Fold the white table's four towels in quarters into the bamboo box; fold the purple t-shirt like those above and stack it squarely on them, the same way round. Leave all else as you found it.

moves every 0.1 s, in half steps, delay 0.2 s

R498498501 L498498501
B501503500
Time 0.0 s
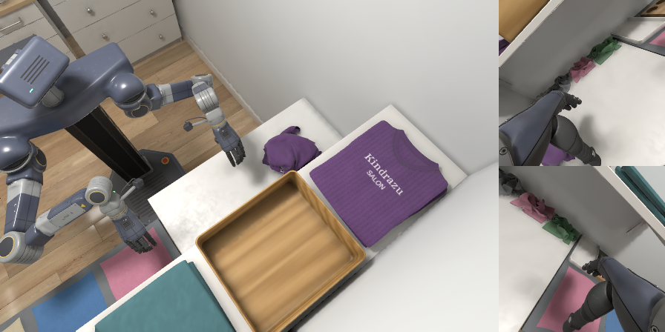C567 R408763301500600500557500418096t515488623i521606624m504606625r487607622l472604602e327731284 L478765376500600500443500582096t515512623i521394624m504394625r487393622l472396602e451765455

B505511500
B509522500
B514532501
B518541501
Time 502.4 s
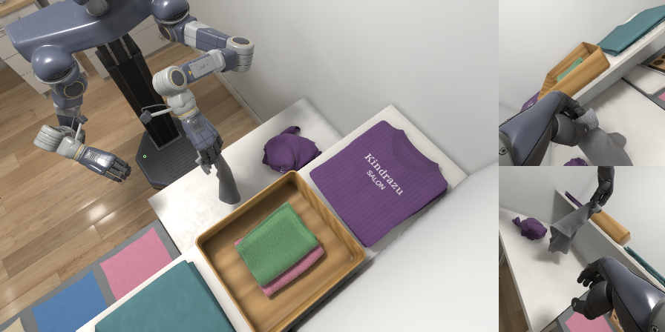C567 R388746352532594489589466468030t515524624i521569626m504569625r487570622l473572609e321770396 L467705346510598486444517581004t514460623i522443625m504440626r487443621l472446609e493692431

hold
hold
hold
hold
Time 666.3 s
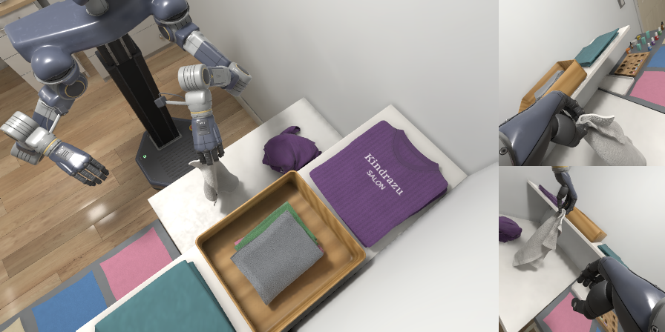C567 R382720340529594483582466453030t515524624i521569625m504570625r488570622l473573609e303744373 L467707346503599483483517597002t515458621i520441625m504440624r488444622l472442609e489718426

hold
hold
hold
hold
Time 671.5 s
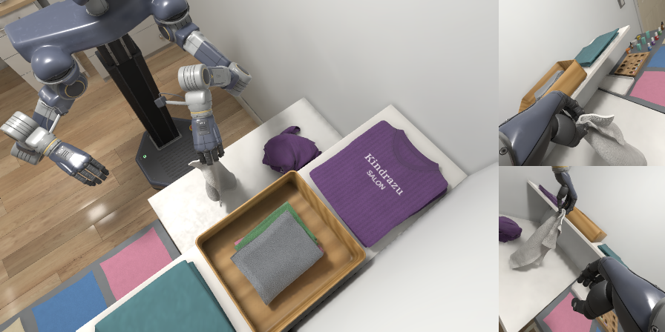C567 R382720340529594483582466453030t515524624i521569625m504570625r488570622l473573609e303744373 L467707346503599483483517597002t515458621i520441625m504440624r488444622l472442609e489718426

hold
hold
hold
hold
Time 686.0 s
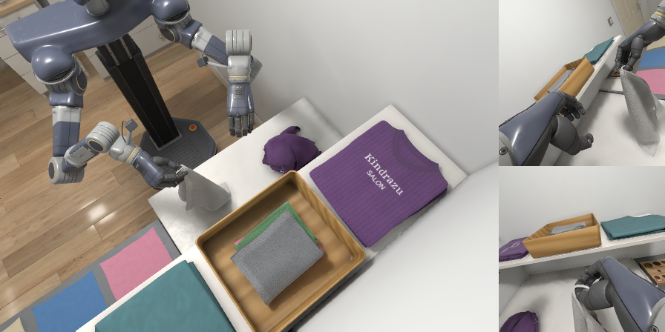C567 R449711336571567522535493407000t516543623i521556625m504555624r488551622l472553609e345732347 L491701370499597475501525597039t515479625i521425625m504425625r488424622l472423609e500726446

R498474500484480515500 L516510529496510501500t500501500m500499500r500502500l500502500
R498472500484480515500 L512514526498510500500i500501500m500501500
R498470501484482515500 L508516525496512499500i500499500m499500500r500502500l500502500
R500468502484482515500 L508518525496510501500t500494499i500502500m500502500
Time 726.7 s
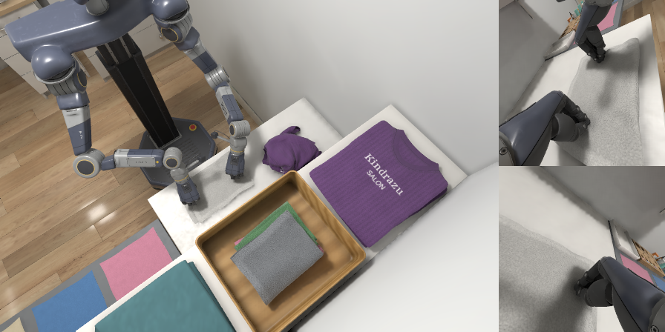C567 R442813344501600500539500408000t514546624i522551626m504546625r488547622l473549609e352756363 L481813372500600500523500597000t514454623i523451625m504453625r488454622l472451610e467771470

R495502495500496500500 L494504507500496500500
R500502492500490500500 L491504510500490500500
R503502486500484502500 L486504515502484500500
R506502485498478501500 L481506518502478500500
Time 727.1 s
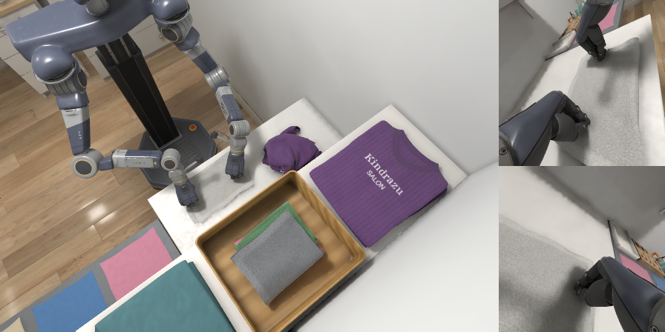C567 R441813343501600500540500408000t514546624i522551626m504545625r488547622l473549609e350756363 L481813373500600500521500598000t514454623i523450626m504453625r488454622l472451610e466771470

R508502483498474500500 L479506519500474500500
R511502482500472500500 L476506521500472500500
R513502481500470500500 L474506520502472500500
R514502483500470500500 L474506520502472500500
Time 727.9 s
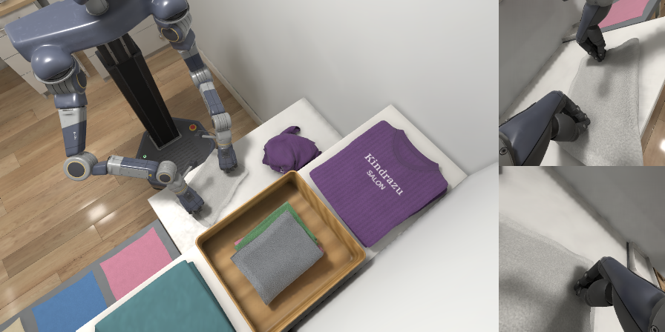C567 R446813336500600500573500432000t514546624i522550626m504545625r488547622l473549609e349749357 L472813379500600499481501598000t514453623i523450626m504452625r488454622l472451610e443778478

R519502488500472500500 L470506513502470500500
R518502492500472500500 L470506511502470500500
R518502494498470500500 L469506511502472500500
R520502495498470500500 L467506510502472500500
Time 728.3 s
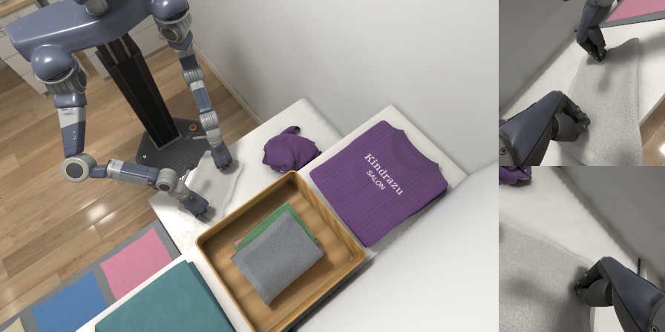C567 R450813334500600500586500449000t514546624i522550626m504545625r488547622l473549609e351744353 L466813382500600500460500592000t514453623i523450626m504452625r488454622l472451610e436778480

R522504495500472500500 L467506508502470500500
R521504497500472500500 L468506506502470500500
R521502499498470500500 L468506506500472500500
R521502499498470500500 L468506505500472500500
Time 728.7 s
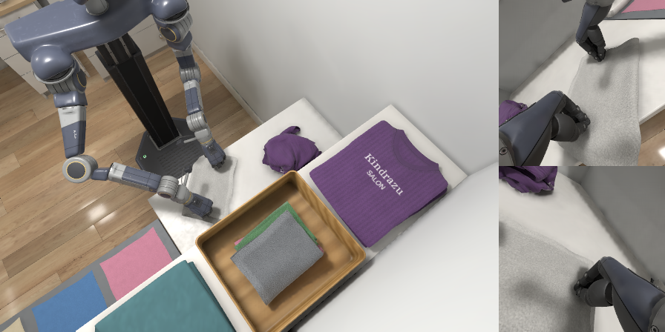C567 R455814333500600500595500469000t514546624i522550626m504545625r488547622l473549609e356740351 L459813383500600500441500581000t514453623i523450626m504452625r488454622l472451610e435778481

R522502501500472500500 L467506502502472500500
R522502503500472500500 L469506501502470500500
R521502505500470500500 L469506501502470500500
R521502507499470498500 L467506500501472502500
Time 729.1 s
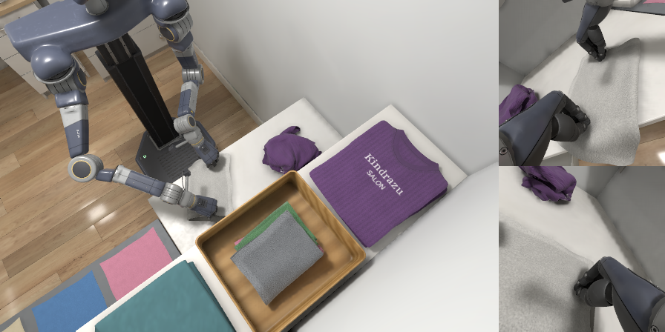C567 R459813333500600500600500490000t514546624i522550626m504545625r488547622l473549609e362740352 L453813383500600500425501567000t514453623i523450626m504452625r488454622l472451610e442778477

R521502507499470498500 L467506498501472502500
R520502509500472500500 L466506496502470500500
R520502511500472500500 L468506494502470500500
R519502513498472500500 L470506495501474502500
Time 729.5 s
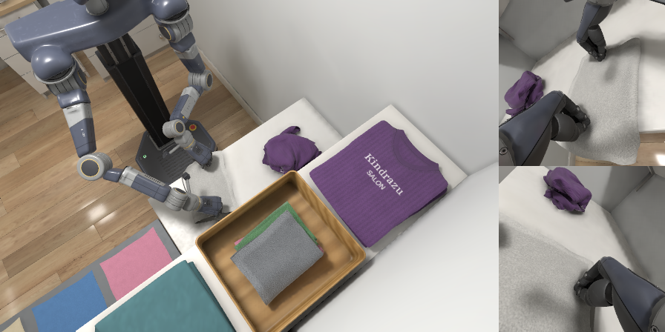C567 R463813334500600500599500513000t514546624i522550626m504545625r488547622l473549609e369741355 L447813382500600500413501549000t514453623i523450626m504452625r488454622l472451610e449776467

R518502513498474500500 L472506495501476502500
R512502511500480500500 L478506497502480500500
R508502508500488500500 L484506498502488500500
R505502505500494500500 L490506500500494502500
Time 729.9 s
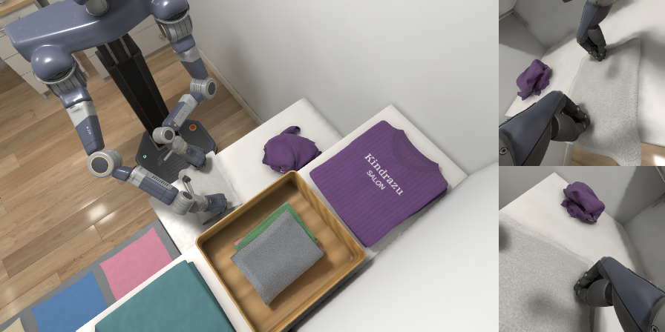C567 R467813336500600500596500530000t514546624i522550626m504545625r488547622l473549609e376740357 L442813380500600500405500532000t514453623i523450626m504452625r488454622l472451610e451774458

hold
hold
R501502502
hold
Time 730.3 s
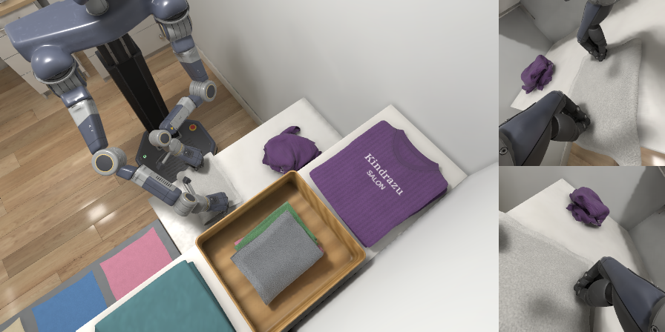C567 R468813337500600500594500535000t514546624i522550626m504545625r488547622l473549609e379740358 L440813379500600499403501526000t514453623i523450626m504452625r488454622l472451610e451773455

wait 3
R501490502t503519492 L495494503r500499500
R501478502t502514494i498491496m500499498r500501500l500502500 L495482503t502490496i497510496m500503498r500498500l500498500
R500462502499502498500t501498499i499502499m499510501r499511501l499508500 L498464501500504500500t501505500i498497499m500491500r500493499l499491500
R497450503499506496500t501496501i500504501m500507501r500506500l500505500 L500450500499508498500t501506502i499496500m500494500r500493500l500495500
R493450502498514491500t501488501i500510501m500511501r500512499l500511500 L504450501495516495500t501515502i500493499m500491499r500486500l500488500
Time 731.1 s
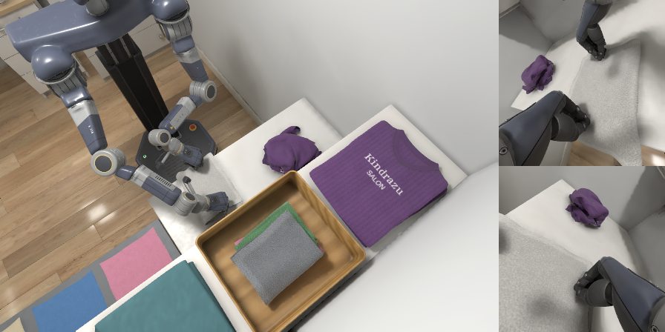C567 R468811337500600500594500535000t514545624i522551626m504546624r488548622l473550609e376739356 L440811379500600500404500527000t514453623i522449626m504452625r488452622l472450610e451773454

R487456503499522487500t502496501i500508501m501504500r500502499l500504500e441498479 L510456502492524492500t501509502i500496500m500496500r500494500l500495500
R480460505499526487500t501490500i500510500m501510500r500509500l500510500 L516462502490528489500t501513500i500489500m500489500r500489500l500490500
R478462507499526487500t500499500i500504499m500502500r500500501l500501500 L523466499490528489500t500503500i500496500m500496501r500497500l500497500
R474466506499526485500t500492500i500512500m500509500r500508500l500508500 L529470501490528491500t500510500i500489500m500489501r500490500l500490500
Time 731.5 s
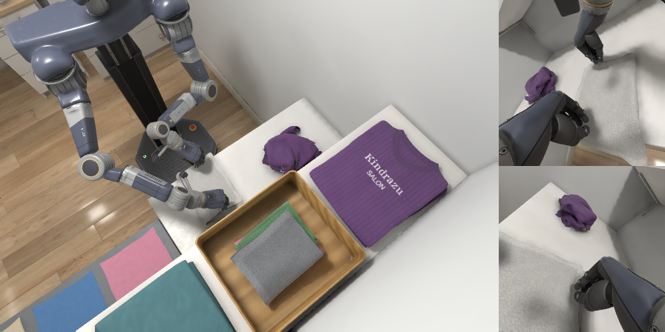C567 R466800337507600498597493523004t515537625i521555627m504556625r487558621l472559609e363738351 L441800379504600495409506540007t515465624i521443625m504443625r488441621l472439610e452774459

R470470505499526485500t500499500i500503499m500501500r500501500l500501500 L533470500490528491500t500503500i500496500m500497500r500497500l501496499e495510552
R465472508499526485500t500491500i500509499m500509500r500509499l500509500 L535472498490528489500t500511500i500489500m500489500r500490500l501490500
R465474510499526487500t500498500i500501499m500501500r500501500l500502500 L537476499490528489500t500503500i500498500m500498500r500498500l500497500
R465476510499526487500t500490500i500509500m500509500r500509500l500510500 L537478501490528491500t500509500i500492500m500491500r500492500l500491500
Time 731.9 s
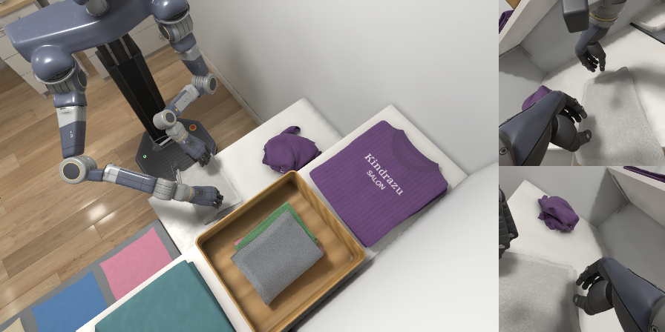C567 R461793338518598495598483503018t515531625i521563626m504563625r487564622l472565609e348739351 L448793378510599487420516558025t515473624i521433625m504433625r488432621l472431609e450776470

R463480509499526485500t500497500i500502500m500502500r500502500l500502500 L537478499490530491500t500503500i500498500m500497500r500497500l500497500
R463482509501526486500t500490500i500510500m500510500r500510500l500510500e450540535 L537480499490530489500t500507500i500492500m500493500r500492500l500493500
R465484508499526487500t500498500i500502500m500502500r500502500l500502500 L537482499490528489500t500503500i500497500m500498500r500497500l500498500
R467484508499526487500t500491500i500509500m500509500r500509500l500509500 L535484500490528489500t500506500i500494500m500494500r500494500l500494500
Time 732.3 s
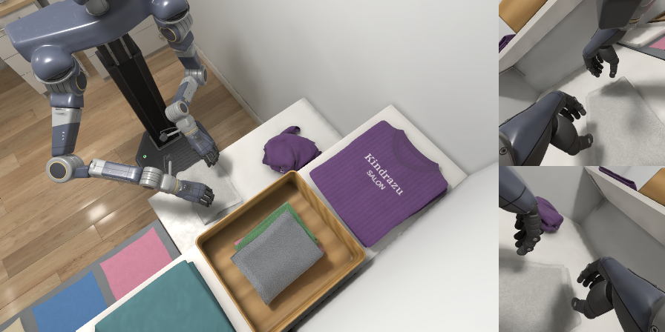C567 R453788339527596490594472483032t515523625i521570626m504570625r487571622l472573610e335746357 L457788378512597477437525573040t515481624i521426625m504425625r487425622l473423610e434778482

R469486509499526487500t500498500i500502500m500502500r500502500l500501500 L533486500488528489500t500503500i500498500m500497500r500498500l500497500
R473486510499526487500t500491500i500509500m500509500r500509500l501507500 L526488502488528489500t500506500i500494500m500494500r500494500l500494499
R477488511497526487500t500498500i500502500m500502500r500502500l500502499 L520488503488528489500t500503500i500497500m500497500r500497500l500498499
R479490511494520484500t500493500i500507500m500507500r500507500l501505500 L514490503484520490500t501505500i500495500m500496500r500495500l500497500
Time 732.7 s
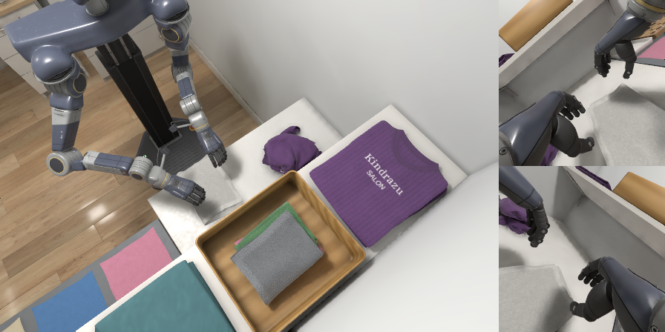C567 R446785341534593484586462465046t515517625i521577626m504577626r487578622l472580610e329760371 L464785377514593467456536582051t515486624i521421625m504420625r487420622l472417610e423777484

R480492514488514481500t500497500i500502500m500502500r500502500l500503500 L509492504480512489500m500497500l500497500
R482492514485508478500t500494500i500505500m500505500r500505500l500505500 L505492503474506489500t500504500i500497500m500497500r500497500l501499501
R483492512481506475500l500504500 L503492505472502489500t500503500i500497500m500497500r500497500l500497500
R483494512481504475500t501496500i500504500m500504500r500504500 L503494505470500488500
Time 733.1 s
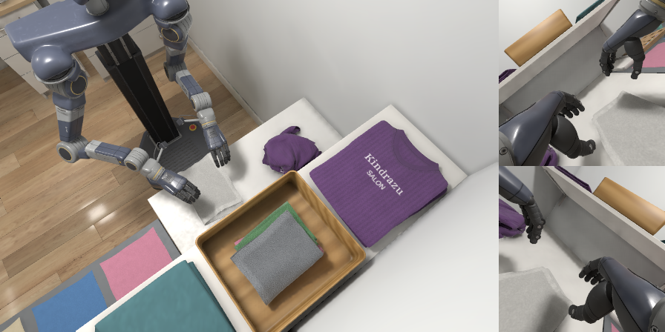C567 R442782343544586473574449456058t514511625i521583626m504583626r487584622l473586610e326770392 L468782377516587453470550581061t515491624i521415626m504415625r487414622l472413609e415775487

R487494511483504477500l500502500 L505494505471500491500
R492496506491502485500e488500526 L505498505483498496500
R497500503e483490484
R500502502500500500500e481486467
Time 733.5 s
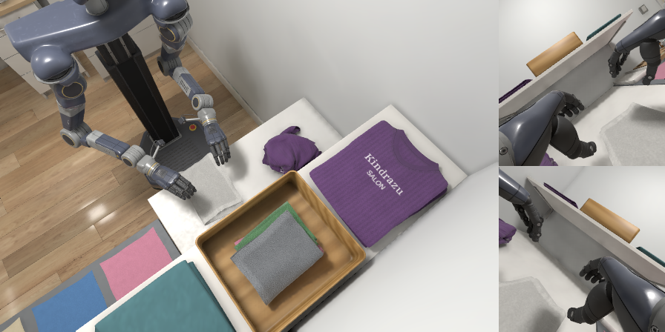C567 R439780344557572461561431462066t515506625i521587626m504587626r487588622l473589609e323773405 L469781377522574436475568569065t515493624i521413626m504413625r487412622l472410609e412773493

Re482486465 L498498500
Re482484463
Re483482461
Re484478457
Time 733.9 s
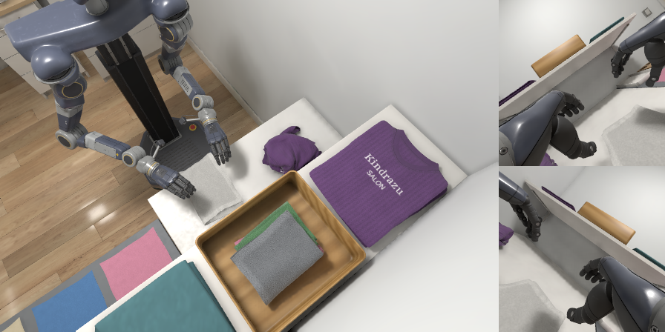C567 R439780344558572461561430462067t515506625i521587626m504588626r487588622l472590609e320771400 L469781377523573435474568568065t515493624i521413626m504413625r487412622l472410609e412773493

Re485474453
Re486470449
Re488464441
R499500504e490458434
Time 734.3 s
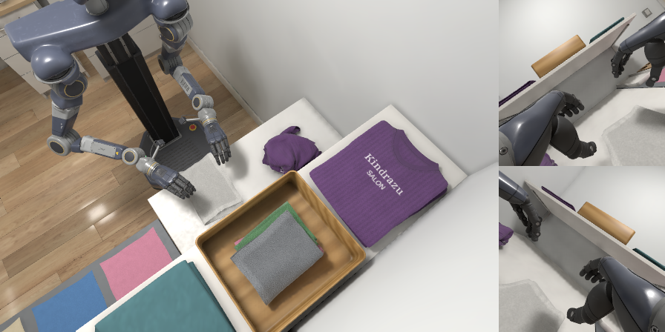C567 R439780344558572461561430462067t515506625i521587626m504588626r487588622l472590609e316764387 L469781377523573435474568568065t515493624i521413626m504413625r487412622l472410609e412773493

R497498503499500498500t500499500i500501500m500501500r500501500l500501500e493468455 L500498502497500497500t500502500i500499500m500498500r500499500l500499500
R495496505494502490500e494506517 L500496502489500495500
R490496508489504485500e495534561 L499494504483502494500m500499500e532500530
R491496510489504485500t500498500i500502500m500502500r500502500l500501500e497534563 L504500507484500496500t500502500i500498500m500499500r500498500l500498499
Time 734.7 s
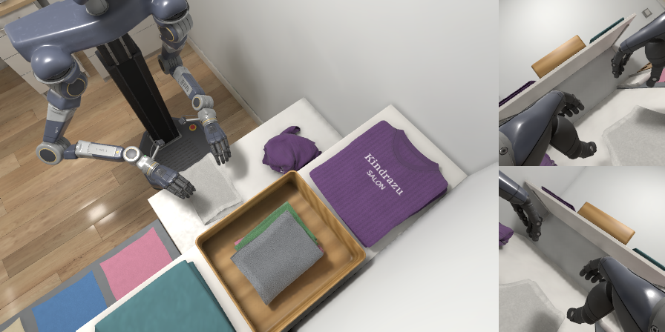C567 R439780344559570460560429463067t515506625i521588626m504588626r487588622l472591609e314759381 L469780377524571434475570567067t515494624i521412626m504412625r487412622l472410609e414772495

R494498507492502490500e499518537 L508514510492496498500t500501500m500499500e557500537
R497500503494502492500m500501500 L506512508494496499500
R497500503494502492500 L500494500489500495500e569498527
R497498505496500493500 L497486497487502495500
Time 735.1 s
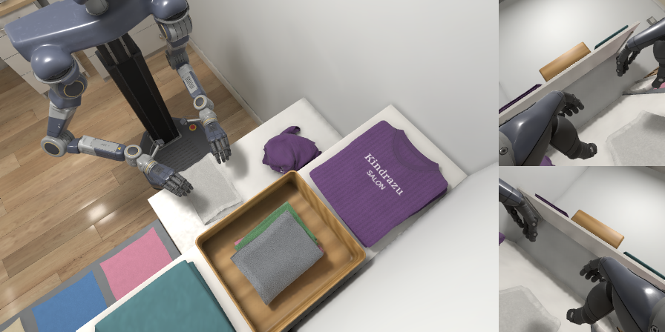C567 R437779346564561454552421467071t515504625i521590626m504590626r487590622l472591609e314764390 L470781378526564428477577560070t515496624i522411626m504411625r487410622l473412609e426772504

R495498505496500493500 L496488499487502495500
R495498505496502493500 L498494501490502498500
R495498505494502492500t500499500i500501500m500501500r500501500l500502499 L500498502490500498500t500501500i499499500m500498500r500499500l499495498
R492498508487504485500 L501498502481500493500
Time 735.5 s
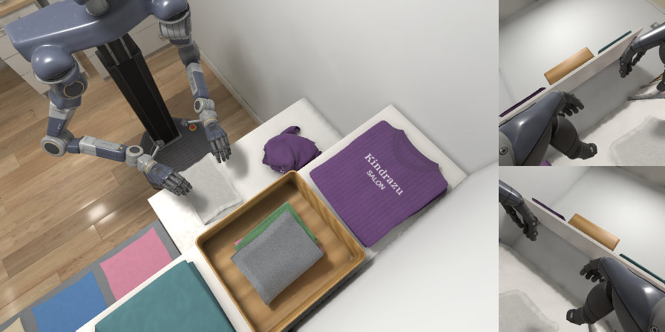C567 R437779346567556452547417469071t515504625i521590626m504590626r487590622l472591609e313763389 L470779377528558423480582554070t515496624i522410626m504411625r487410622l473412609e434772506

R489498510483504477500t500498500i500502500m500502500r500502500l500503499 L503498503473500491500t500503500i500498500m500498500r500498500l499494498
R491498512481504475500 L501498502471500491500t500502500
R491498512484504473500t500498500i500502500m500502500r501502500l499505498 L501500502469498490500t500503500i500498500m500498500r500498500
R491500512484504473500e524514504 L500500502469500490500l500498499
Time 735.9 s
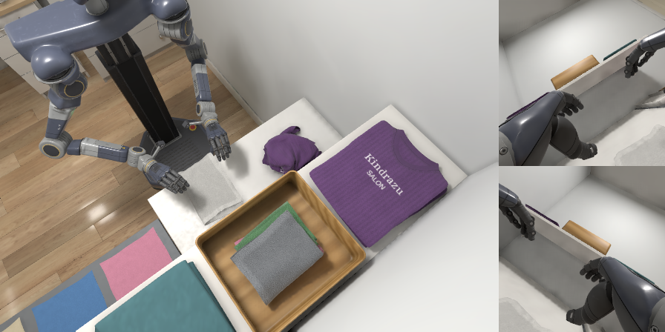C567 R435778347573541445534409477074t515502625i521591626m504591626r487592622l473591608e314762385 L471778377530543415484590540074t515498625i521409626m504409625r487408622l473408608e444771507

R491500510481506475500t500498500i500502500m500502500r500502500 L500500502472500489500t500502500i500498500m500498500r500498500l500498499
R492502508483506477500 L500500502473500491500
R494502509486504480500l500503499 L500502502477500492500t500501500m500499500
R496500507491502487500 L498500501485500494500
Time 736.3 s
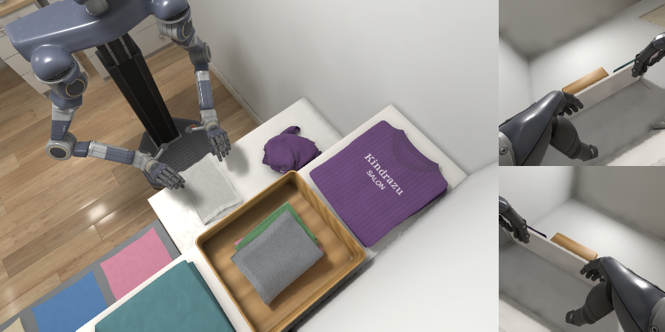C567 R433777349576521439516402487077t515501625i522593626m504593626r488594622l472593608e318764386 L471778377533523408491597521078t515500625i521407626m504407625r487406622l473407608e445772503

R497500503496502493500 L498500501490500498500
hold
hold
hold
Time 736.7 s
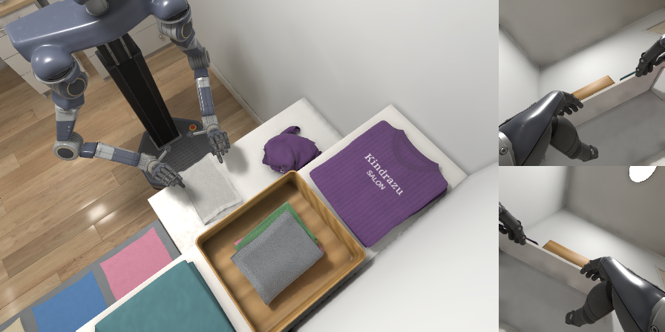C567 R433777350577508436505400494079t515500625i522594626m504594625r487594622l472596607e322767387 L471778377533509406495600508080t515501624i521406626m504406625r487406622l473407608e444774498

hold
L501498502
hold
L501500502
hold
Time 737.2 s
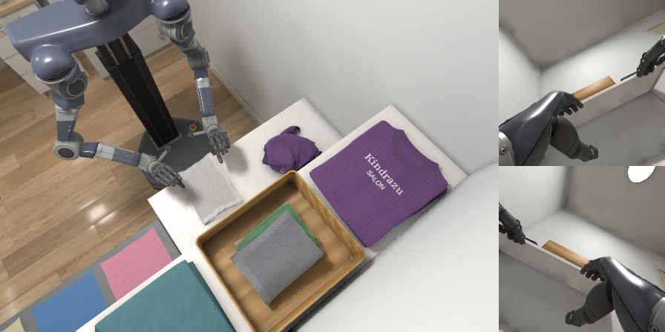C567 R432777350577508436505400494079t515500625i522594626m504594625r487594622l472596607e322767387 L471778377533509406495600508080t515501624i521406626m504406625r487406622l473407608e444774498

hold
hold
B496500500
B484500500
B469500500
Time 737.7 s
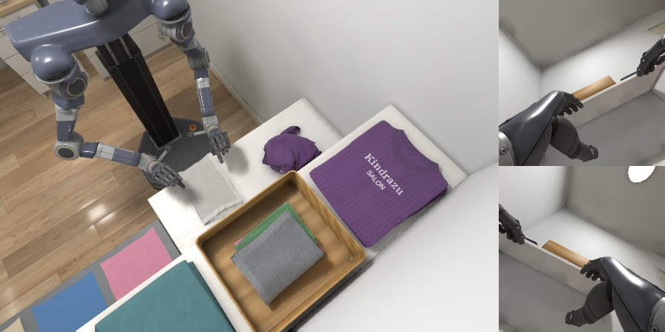C567 R432777350577508436505400494079t515500625i522594626m504594625r487594622l472596607e322767387 L471778377533509406495600508080t515501624i521406626m504406625r487406622l473407608e444774499

R493494511 B456500499
B447500499
B443500499
B445500500
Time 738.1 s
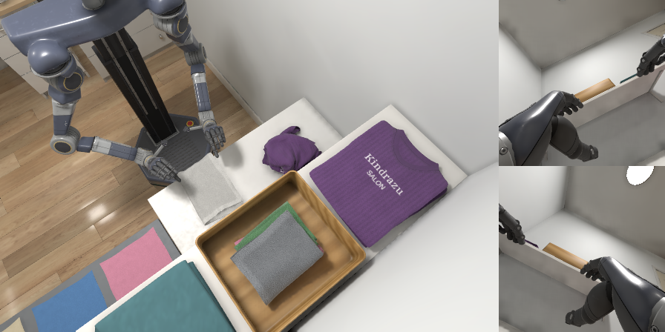C567 R424777362577508436505400494079t515500625i522594626m504594625r487594622l472596607e311767402 L462778389533509406495600508080t515501624i521406626m504406625r487406622l473407608e434774514

B452500500
L503502495 B462500499
B474500499
B489500500
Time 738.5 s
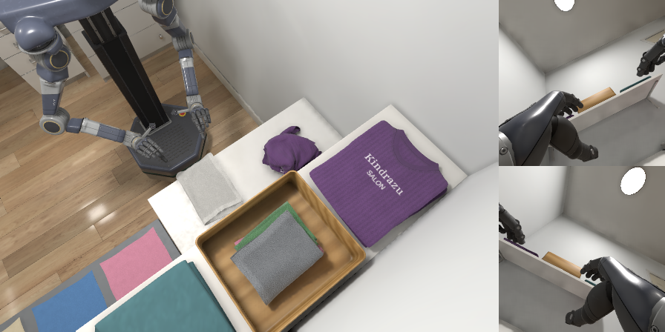C567 R411777380576508436505400494079t515500625i522594626m504594625r487594622l472596607e301767417 L450777407533509406495600508080t515501624i521406626m504406625r487406622l473407608e423774528

hold
hold
hold
hold
